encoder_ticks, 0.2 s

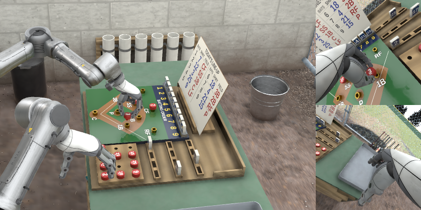R joints 82 88 -35 111 -88 97 -135, 493 -301 1191, 0 0 -100, 100 0 0, 104, tips 9 -10 133, 25 112 135, 7 113 135, -11 113 131. L joints 74 69 -69 111 68 -72 63, 682 272 946, -14 0 -99, -99 0 14, 22, tips 15 -31 134, 26 -70 135, 7 -69 135, -11 -47 60. Torso joints 621. Base. Camera 474 -1216 2039, 18 80 -57, 98 -18 5
2985,3049,1645,3308,1048,3148,508,104,9,-10,133,25,112,135,7,113,135,-11,113,131,2895,2831,1266,3312,2818,1228,2760,22,15,-31,134,26,-70,135,7,-69,135,-11,-47,60,621,0,0,2048

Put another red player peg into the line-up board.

2985,3049,1645,3308,1048,3148,508,104,9,-10,133,25,112,135,7,113,135,-11,113,131,2893,2831,1265,3313,2814,1229,2761,7,15,-44,131,24,-63,133,6,-61,133,-11,-46,60,621,0,0,2048
